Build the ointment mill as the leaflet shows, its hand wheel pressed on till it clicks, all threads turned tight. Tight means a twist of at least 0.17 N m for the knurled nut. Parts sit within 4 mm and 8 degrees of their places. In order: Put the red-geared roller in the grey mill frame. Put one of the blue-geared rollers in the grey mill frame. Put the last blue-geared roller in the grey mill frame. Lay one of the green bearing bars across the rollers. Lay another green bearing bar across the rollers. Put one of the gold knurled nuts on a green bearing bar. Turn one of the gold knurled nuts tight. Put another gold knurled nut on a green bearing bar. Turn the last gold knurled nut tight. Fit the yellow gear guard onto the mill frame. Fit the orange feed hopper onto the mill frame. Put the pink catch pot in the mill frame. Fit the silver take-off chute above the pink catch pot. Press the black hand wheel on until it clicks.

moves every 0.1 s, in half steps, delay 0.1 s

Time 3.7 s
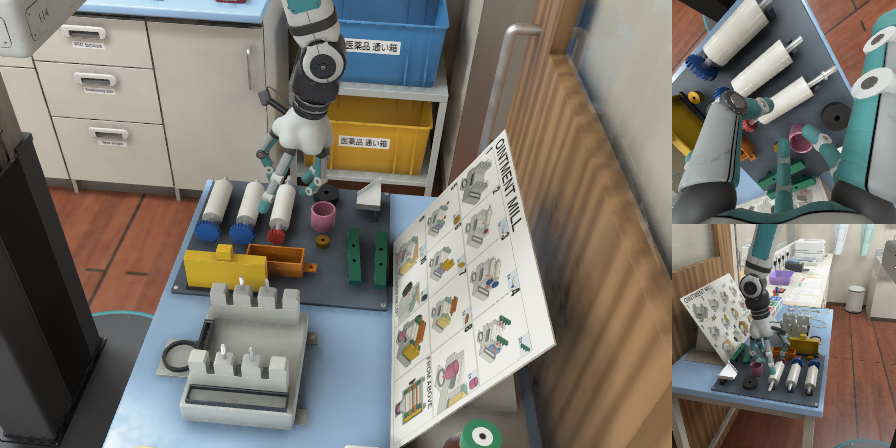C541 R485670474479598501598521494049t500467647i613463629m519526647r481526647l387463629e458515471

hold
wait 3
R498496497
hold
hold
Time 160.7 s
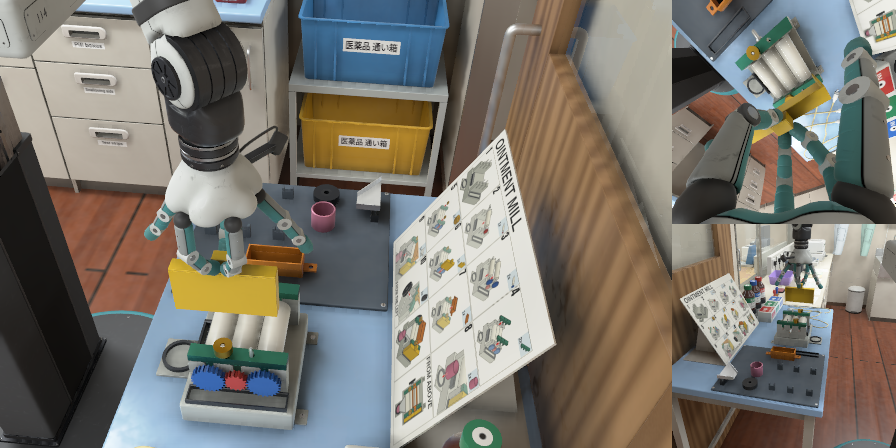C541 R471632380500600501493501400014t500484646i596469642m508512646r492512646l405469643e424489425

R511566442
R505560471
R501544492
R498522501
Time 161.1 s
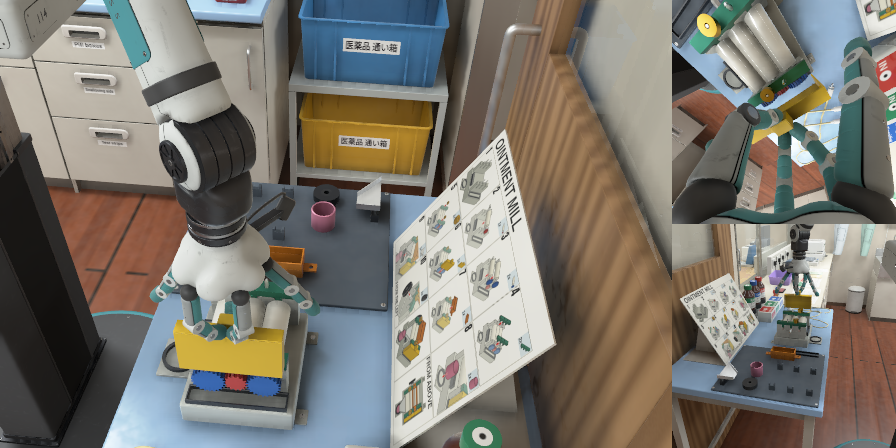C541 R474646368500600501493501400014t500484646i596469642m508512646r492512646l405470643e429503414

Rm497488493r503487493
hold
hold
R498508501507498500500
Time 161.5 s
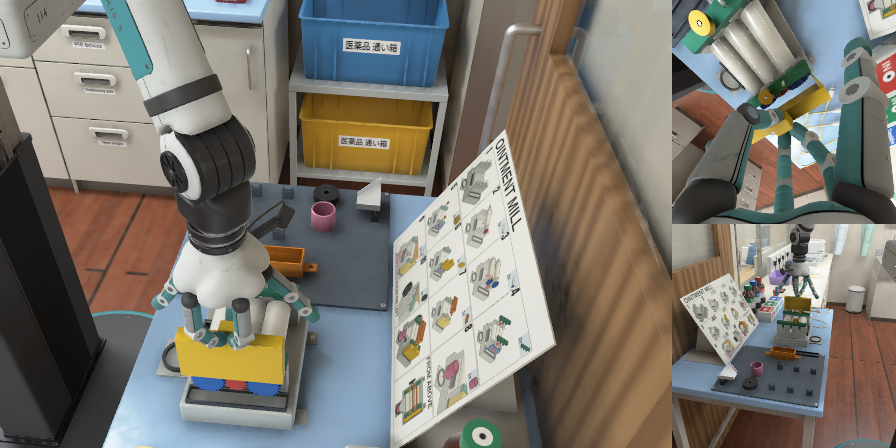C541 R474647368500600500492500400014t500484646i596469642m508512645r492512646l405470643e429504414

R500522497514498499500
R500536490518500501500
R501542484520502503500m498487494
R501544484520500503500r502486494
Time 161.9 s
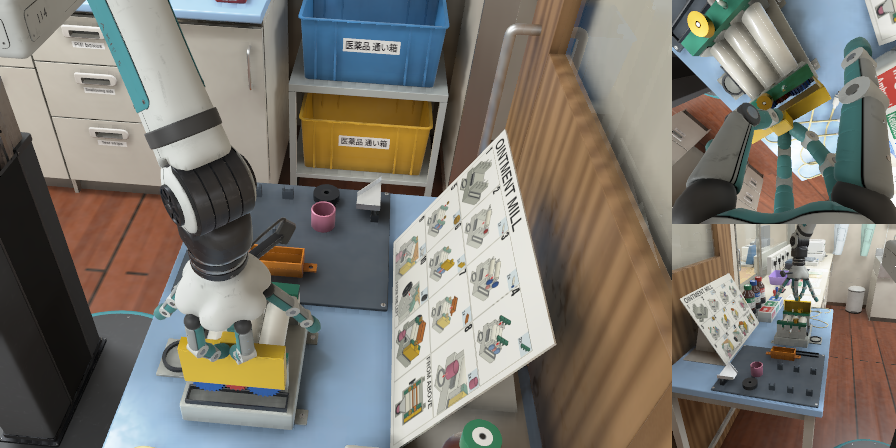C541 R474654367499599513493513401014t500484646i596469642m508512645r492512646l405470643e431513408

R499542488517500502500
R498530494511500502500
R499514498
R500504500
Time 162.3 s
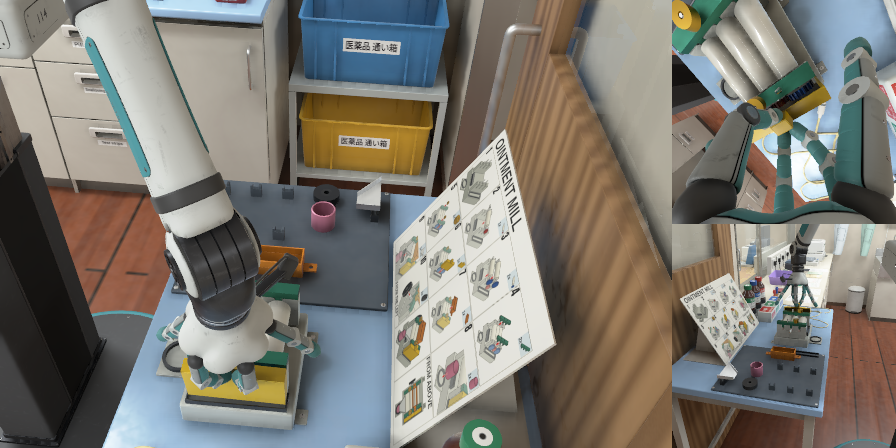C541 R474661365497598522493521403014t500484646i596469642m508512646r492512646l405470643e432523403

hold
R501498502496500501500
R502498503493500500500
R503500510487500500500
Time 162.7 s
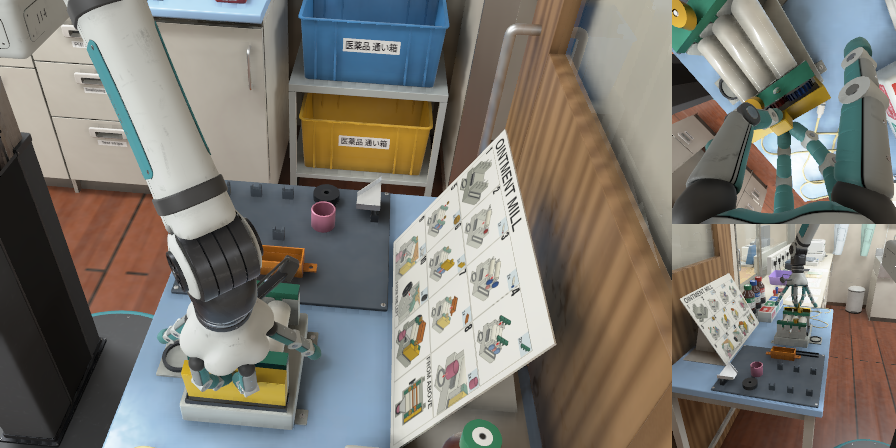C541 R475661365497598519493519402014t500484646i596469642m508512646r492512646l405470643e432523404

R502502516483500498500
R501504517482500496500
R496508515482500496500
R492504513486500495500t500517490m499487494r502486493
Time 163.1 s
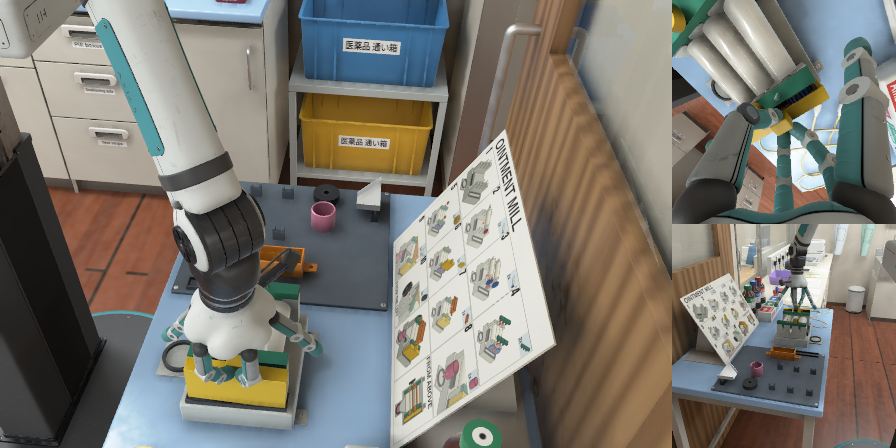C541 R475662367499600507493507400014t500484646i596469642m508512646r492511646l405470643e434518408

R491502512492500496500
R493502508498500497500
R495504506
hold
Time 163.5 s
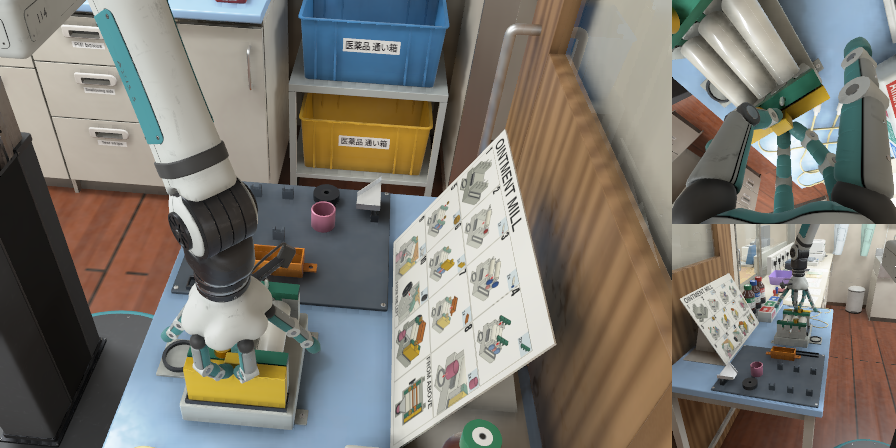C541 R474663369501600504493504400014t500484646i596469642m508511646r492511646l405470643e433516408

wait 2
Rt500509495m499494497r501493497l497499498
R498500501t500499500m500499500r500499500l499500500
Rm500501500r500501500
Rm501501500r499501500
Rt500500499r499501500
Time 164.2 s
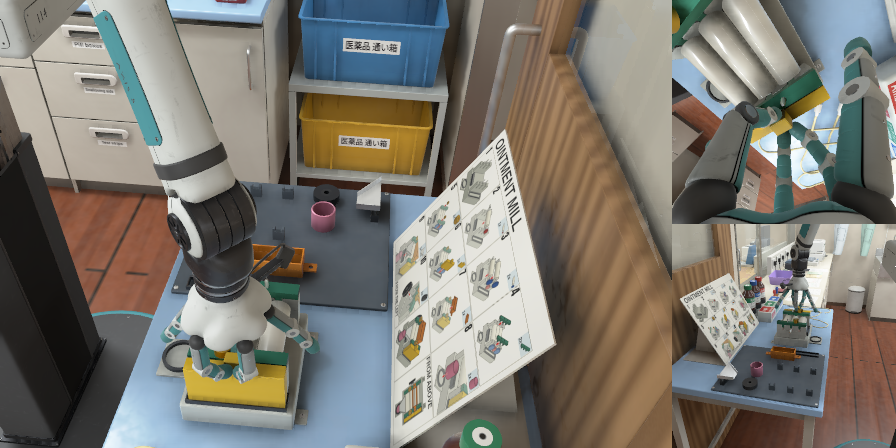C541 R474663369501600504493504400016t500481647i596469642m508512646r492512647l405470644e433516408

Ri501500499m502501500r498501500
Rt500497500i503499498m504503500r496504500l497499498
Rt500497500m504504500
Rm502503500
Rt500499500i506498496l493497495
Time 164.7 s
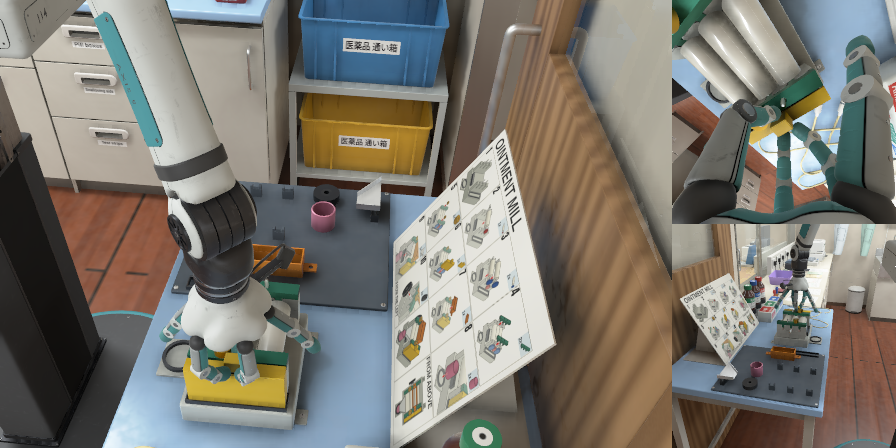C541 R474663369501600504493504400024t500479646i599468641m512516646r488516646l403469642e433517408

R498492501t500501500i509497493l490496493
R498484501t500501500m500500501
R498474501
R497466500i504498496l496499497
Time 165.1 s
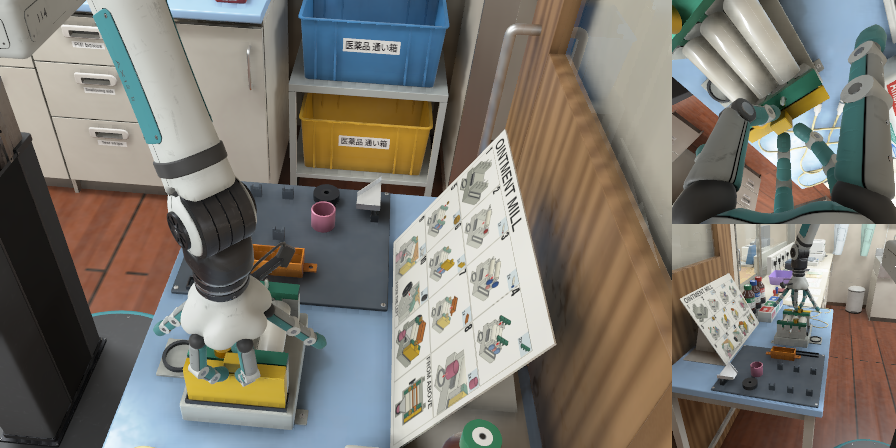C541 R474662369501600504493504400026t500479646i605466636m512517646r488517647l395466636e433516409

R497470500l496499497
R497484502i505498496l496499497
Rl496499496
Rl496499496
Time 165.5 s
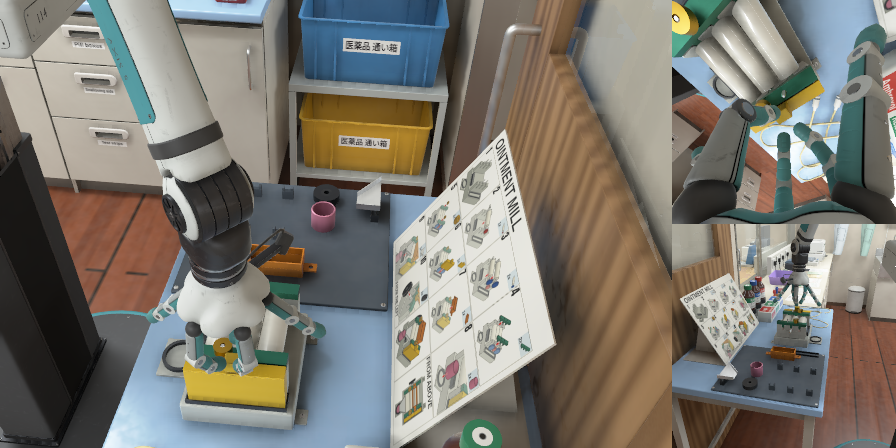C541 R474657369501600504493504400026t500479646i606465636m512517647r487517647l392465633e432512410

Ri504499497l496499496
R500490513t500496500i504499496m502503500r498503500
R503472530t500493500i504499496m504506500r496506500
R506466561497500500500t500490500m506509500r494508500
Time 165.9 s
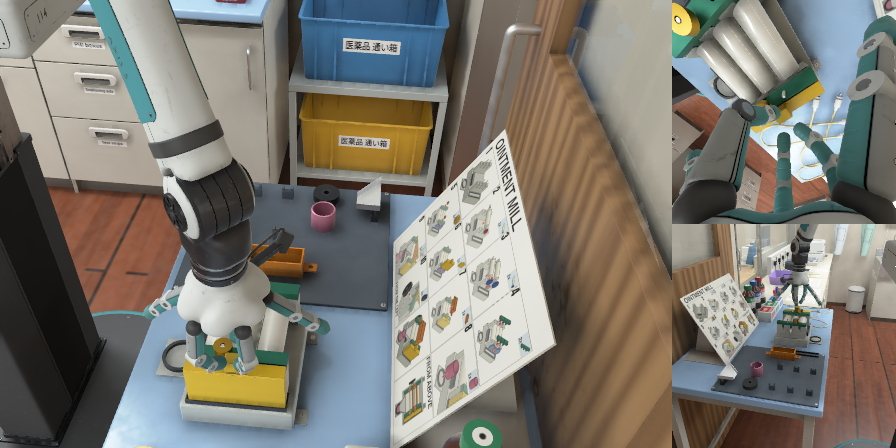C541 R474656370501600504493504400028t500477646i610464632m513518647r487518647l388464629e432509412

R511474594t500489500m507510500r493509500
R514490618498500501500t500490500m506509500r494508500
R516502626498500501500t500494500
R516512626
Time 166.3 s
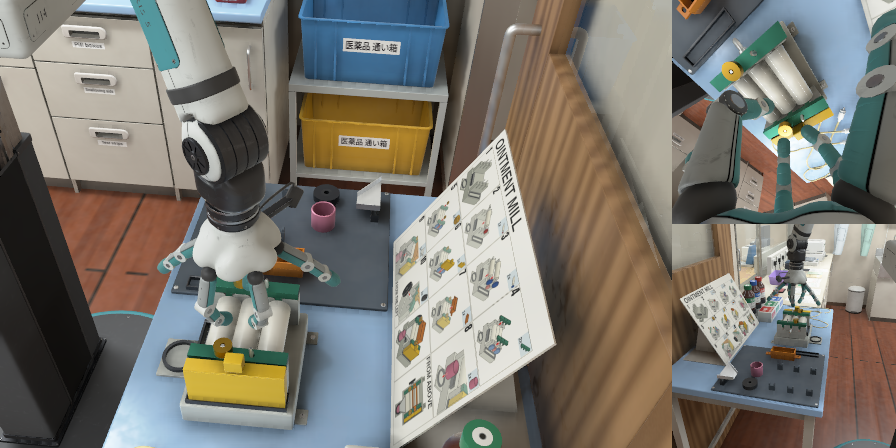C541 R477652391501600502493502400053t500465646i613463629m520528647r480527646l387464629e436501424

R514520625500500500500m501501500
R515528622500500500500
R514536620498500501500
R513546613
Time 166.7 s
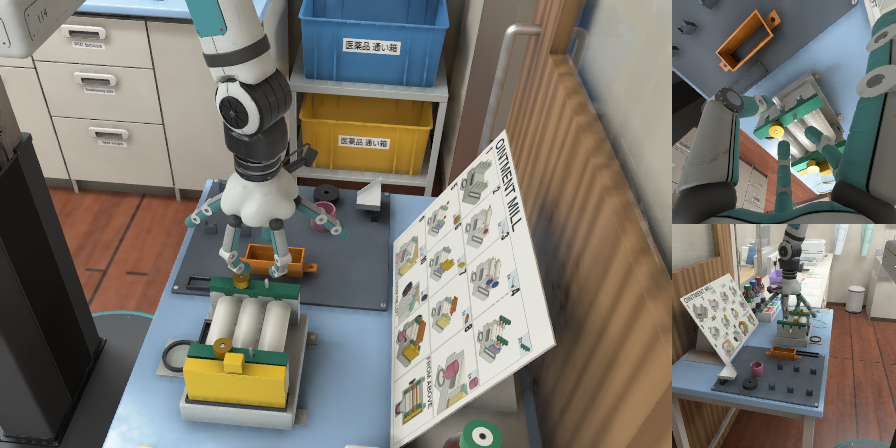C541 R480657417500600501493501400056t500464646i613463629m521530647r479529647l387464629e444502437

R512558602499500498500
R509562578
R505560546
R502542519
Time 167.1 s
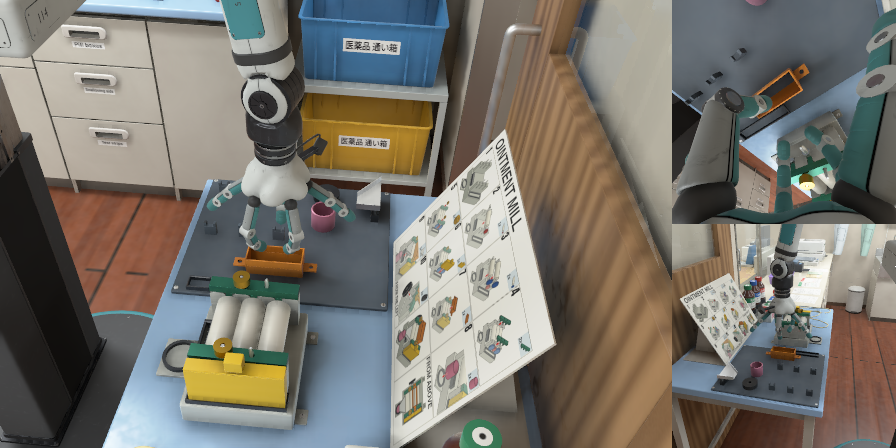C541 R483670437500600499493499400057t500464646i613463629m521530647r479529647l387464629e453511446

R498518504
hold
hold
hold
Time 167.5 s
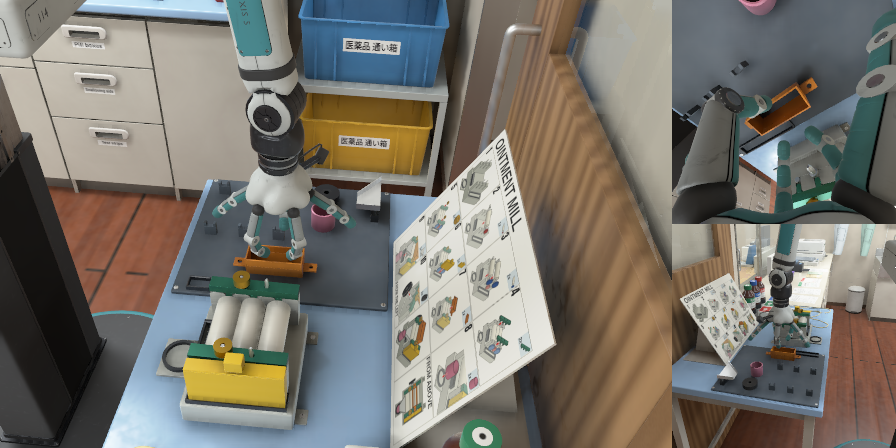C541 R483674438500600500493500400057t500464646i613463629m521530647r479529647l387464629e454513446

hold
R499500498
R498500497
hold
hold
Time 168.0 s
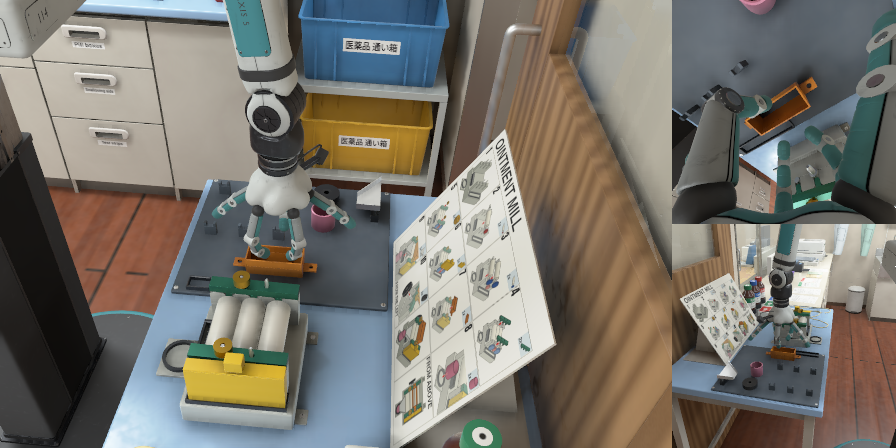C541 R483674438500600500493500400057t500464646i613463629m521530647r479529647l387464629e454513446

hold
R500518500
R500538500
R497546500
R497538500500500500500
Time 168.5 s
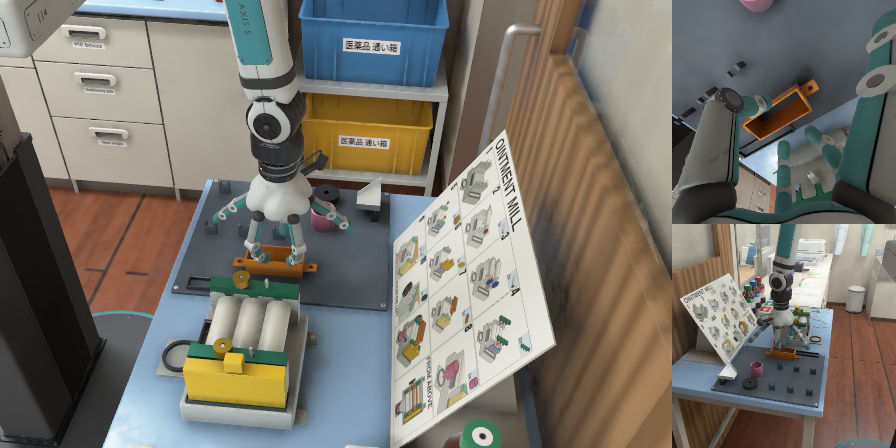C541 R483679438500600500493500400057t500464646i613463629m521530647r479529647l387464629e457519445

R497522500
hold
hold
hold
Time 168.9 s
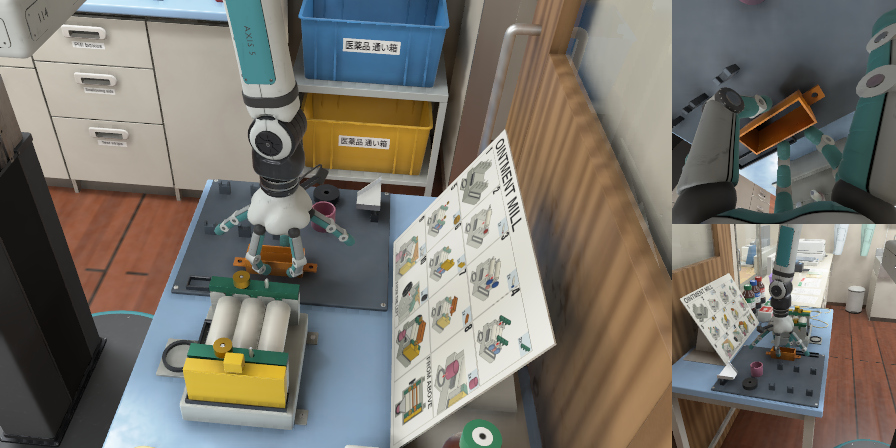C541 R483683438500600500493500400057t500464646i613463629m521530647r478529647l387464629e458522445

Rt500503500m498497500r502498500
Rt500505500m497495500r503496500
hold
Rt500505500m497495500r503496500
Rt500505500m497496500r503496500
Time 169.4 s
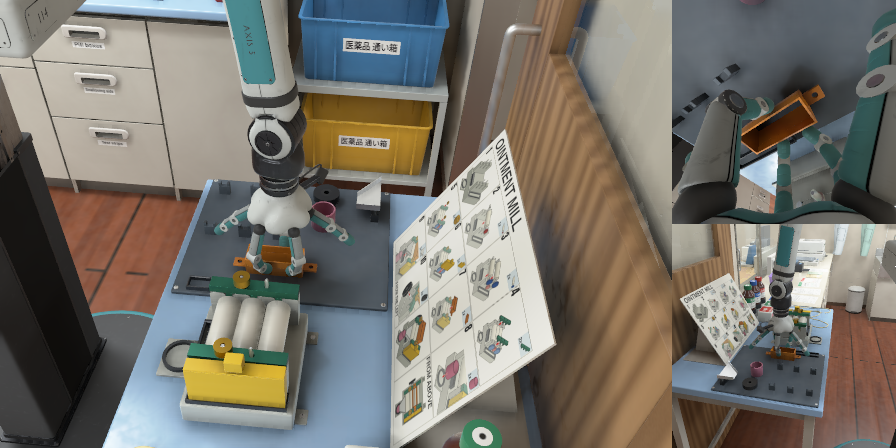C541 R483683438500600500493500400048t500468646i613463629m519525647r481526647l387464629e458522445

Rm497496500r503496500
Rt500499500m499499500r503496500
R499496498t500503499m498497499r501498499
R498478497500502500500t500508497i496501504m496494497r503496498l504501503
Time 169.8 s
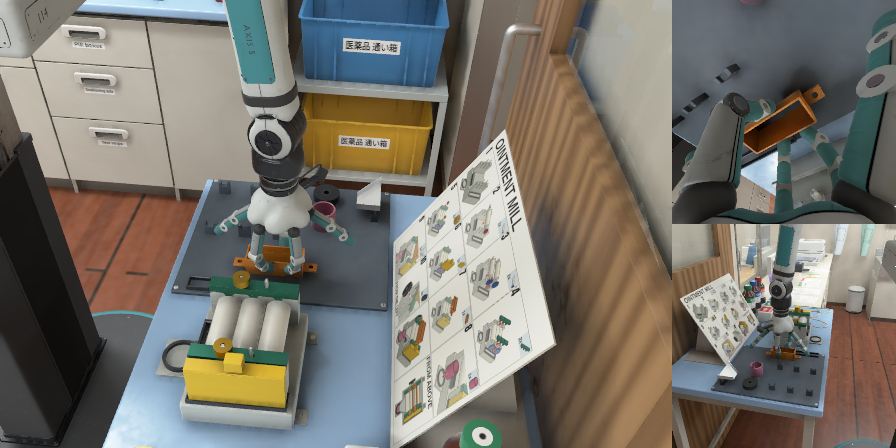C541 R483683438500600500493500400043t500469647i613463629m517523647r483523647l387464629e458522445

R497452492500506500500t500513495i494502505m494492496r504494496l506502505
R496428475500522500500i494502505m495492496r505493496l506502505
R495412456500538500500t500512495i494502505m495491496r505492496l506502505
R492410440500552500500i494502505l506502505
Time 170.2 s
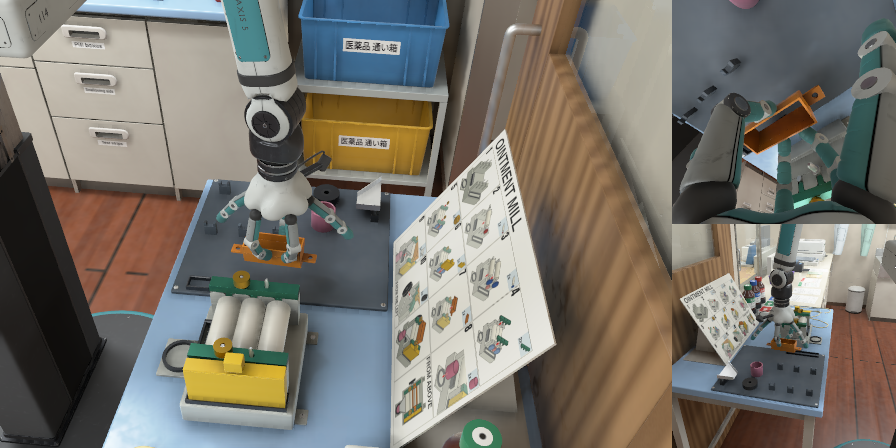C541 R483670433500600500477500403040t500472646i607465634m515523647r484523646l393466634e452510443

R491418429500562500500i494502505r504492497l506502504
R492428426500564500500i494502504l506502504
R492436426500564500500i494502504m496490496l507502504
R492444426501566502500i494502504l507502504
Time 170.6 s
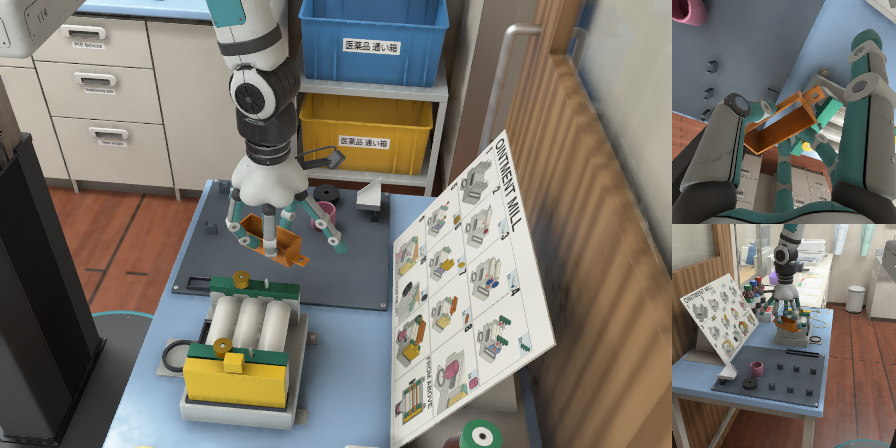C541 R481654418500600500436500423040t500472646i599468640m515523647r484523646l400468639e442499437

R492452426501566502500i494502504r503491496l506502504
R492458426500564500500
R490464427498564501500l505501503
R492472426498564501500r503492497l506502503
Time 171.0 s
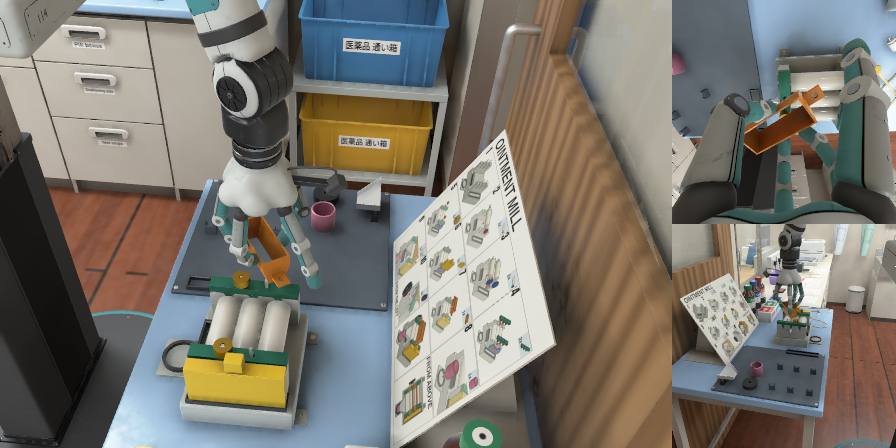C541 R480646404500600501410501457040t500472647i594469643m515522647r484523646l406470642e436496432

R491488429498564501500
R493516438500556500500
R494542449500546500500
R495552471499526498500
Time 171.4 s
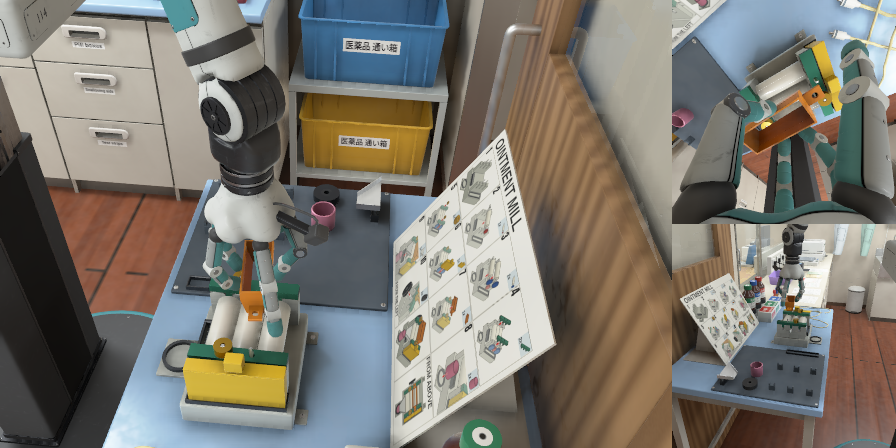C541 R479646389500600501400500500040t500472647i594469644m515522647r484523646l411471645e433497425

R498548491
R497528502m497490496r503491497
hold
hold
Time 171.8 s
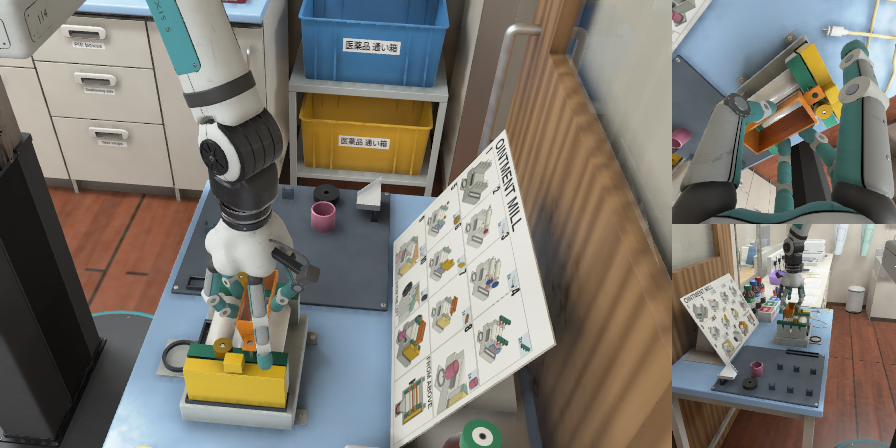C541 R478655387500600500400500507040t500471647i594469644m516522647r484523646l411471645e436505420

hold
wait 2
R500498503
hold
hold
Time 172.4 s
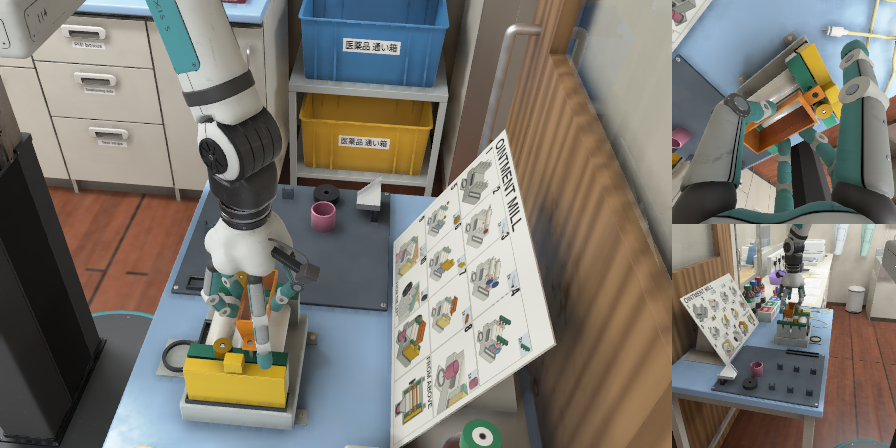C541 R479654387500600500400500507040t500471647i594469644m516522647r484523646l411471645e436505420

hold
R498502501502502499500m498490496r502491496
R498506501
R497508502502502499500
R497508502
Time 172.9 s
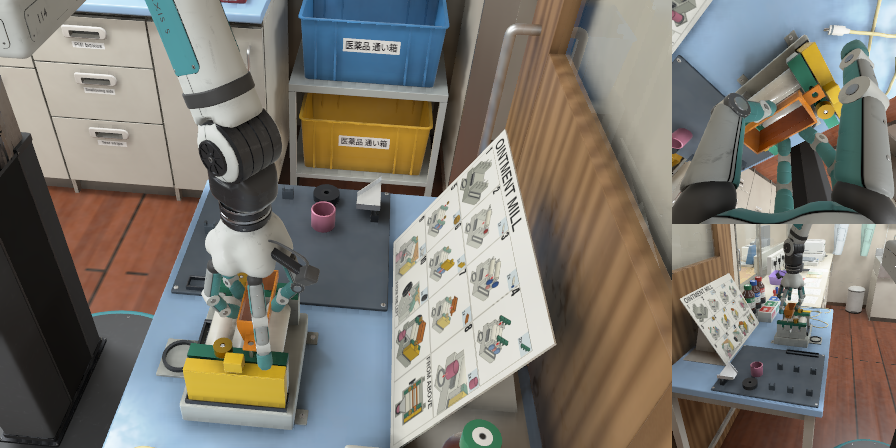C541 R479656387501600501400501508039t500471647i594469644m516522646r484522646l411471645e436506420

R498510501
R497510500
R497510502
R497510502
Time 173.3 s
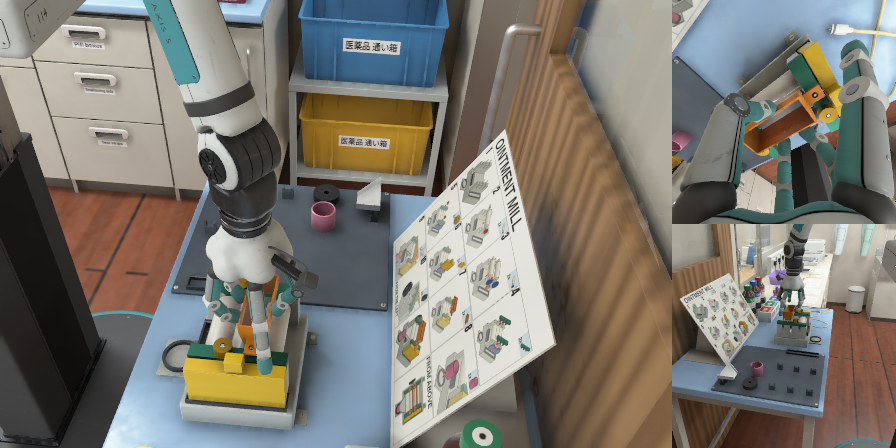C541 R478658387501600501400501508039t500471647i594469644m516522646r484522646l411471645e437508419

R498510501
R497510500
hold
R498500501
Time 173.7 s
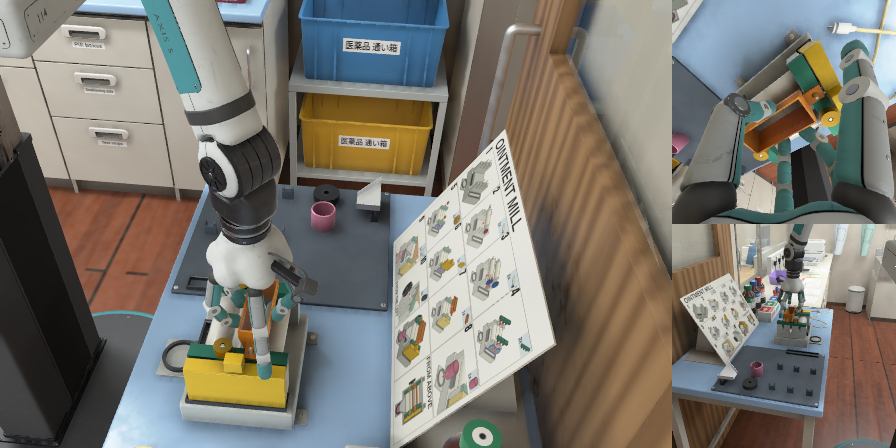C541 R478661387501600501400501508039t500471647i594469644m516522646r484522646l411471645e438509418

Rt500513494m499490497r501490497
hold
Rt500510496m499493498r501493498
Rt500503499m499497499r501498499
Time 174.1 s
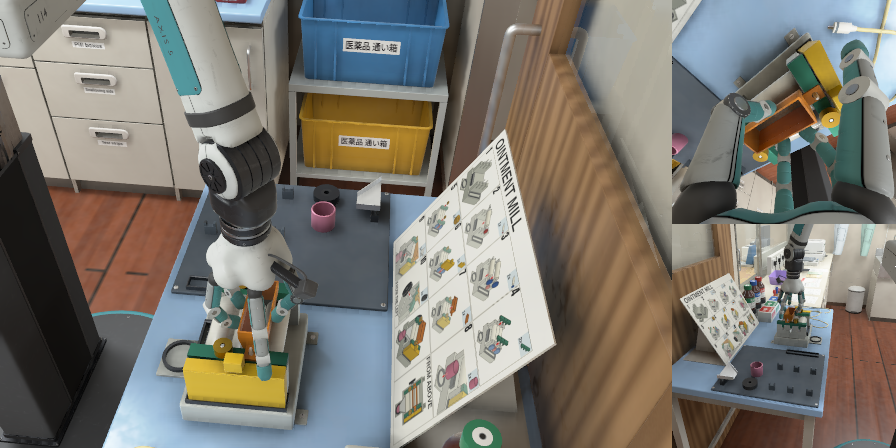C541 R478661387501600501400501508040t500471647i594469644m516522647r484522646l411471645e438509418

Rt500499500m500500499r500500499
Rr500501500
Rt500499500m501501500r499501500
Rm501501500r499501500
